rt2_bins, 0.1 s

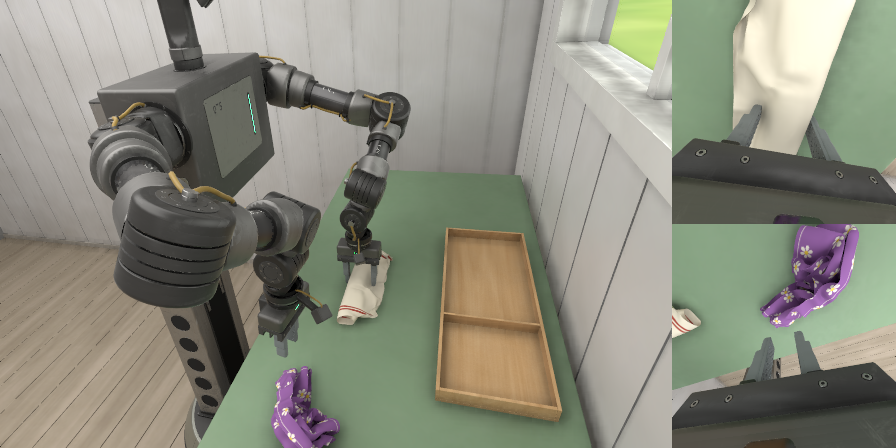R 324 -307 141, -10 2 -99, -14 -99 -1, 30. L 388 49 16, 0 0 -100, -100 0 0, 61. Base. Camera 599 -807 746, -26 81 -53, 96 26 -7

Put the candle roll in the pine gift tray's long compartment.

0 128 128 128 128 128 128 186 127 128 128 128 128 128 130 128 128 128
